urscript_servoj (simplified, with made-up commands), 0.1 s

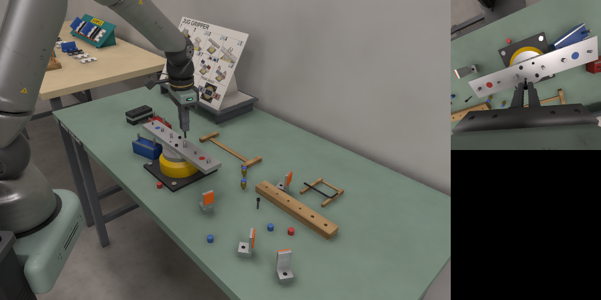R joints 71 24 30 112 -16 48 -149, 361 -329 957, 0 0 -100, 89 46 0, 8. Torso joints 512. Base. Camera -528 -466 1433, 85 2 -53, 2 -100 0
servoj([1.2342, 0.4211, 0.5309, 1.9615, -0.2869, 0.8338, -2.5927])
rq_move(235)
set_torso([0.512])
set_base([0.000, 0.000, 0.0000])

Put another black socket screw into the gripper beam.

servoj([1.2303, 0.4276, 0.5271, 1.9628, -0.2913, 0.8271, -2.5872])
rq_move(255)
set_base([0.000, 0.000, 0.0005])
